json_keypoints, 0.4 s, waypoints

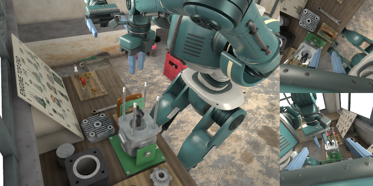R 316 -139 1072, 0 97 -26, 100 -1 -1, 110. L 280 -17 987, -1 -1 -100, -93 -36 1, 30. Base. Camera 563 511 1366, -39 -67 -63, -89 45 6
{"right": {"points": [315.9, -254.7, 1102.7, 251.5, -138.4, 1071.9, 381.5, -139.2, 1071.1]}, "left": {"points": [281.3, -15.6, 1106.8, 256.9, -25.6, 987.0, 303.9, -7.6, 986.5]}, "base": [0.0, 0.0, 0.000]}

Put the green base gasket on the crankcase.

{"right": {"points": [315.6, -254.7, 1102.7, 251.2, -138.4, 1071.9, 381.2, -139.3, 1071.1]}, "left": {"points": [278.4, -15.4, 1067.2, 260.5, -34.9, 947.4, 295.1, 1.6, 946.9]}}
